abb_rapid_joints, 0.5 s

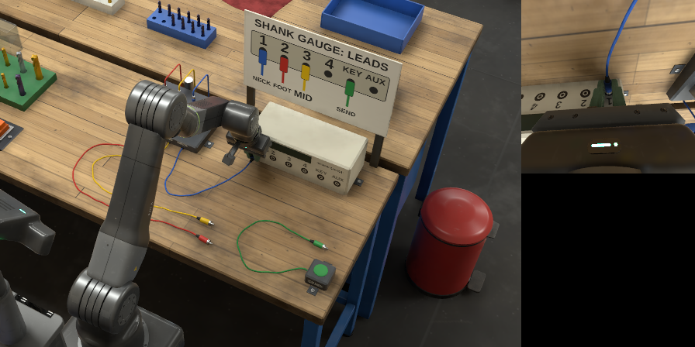R joints -3 46 78 -1 36 3, 684 -37 48, 34 0 -94, -1 100 0, 12. Torso joints 449. Base. Camera -574 -674 1629, 58 28 -76, 47 -88 3
MoveAbsJ [-2.8,46.4,78.0,-1.1,36.0,3.0], vmax, fine, tool0;
g_MoveTo 12.5;
Set_torso [449.2];
Set_base [0.0,0.0,0.0];

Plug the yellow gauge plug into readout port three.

MoveAbsJ [-2.8,46.2,78.5,-1.4,35.2,3.4], vmax, fine, tool0;
g_MoveTo 35.5;
Set_base [0.3,0.0,0.0];
